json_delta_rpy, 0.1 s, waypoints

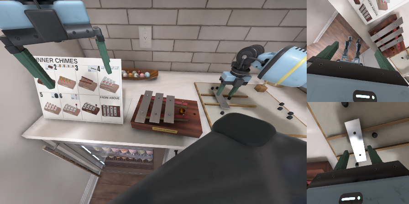R 339 -604 72, 0 0 -100, -56 -83 0, 56. L 432 -5 318, 0 0 -100, 0 -100 0, 110. Base. Camera 166 -41 440, 61 -36 -71, -51 -86 0

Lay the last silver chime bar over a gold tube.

{"right": {"position": {"x": 4.3, "y": -2.5, "z": -15.0}, "rotation": {"roll": 0.0, "pitch": -0.4, "yaw": -0.7}}, "left": {"position": {"x": 0.0, "y": -0.1, "z": 0.0}}, "base": {"forward": -0.2, "left": 0.2, "turn_left": 0.0}}
